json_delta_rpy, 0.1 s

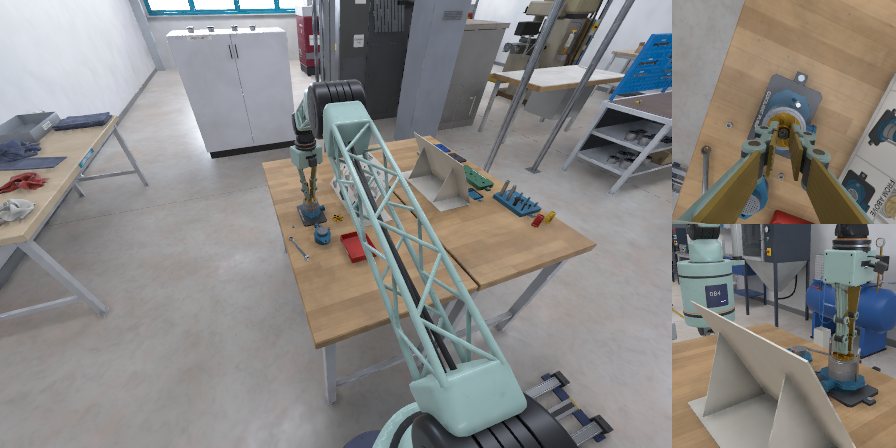R 1081 -48 134, 0 0 -100, 26 -97 0, 18. Camera 59 182 858, 70 -25 -66, -34 -94 0

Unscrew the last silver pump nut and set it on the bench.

{"arm": {"position": {"x": -0.1, "y": 0.0, "z": -0.4}, "grip": 0.05}}
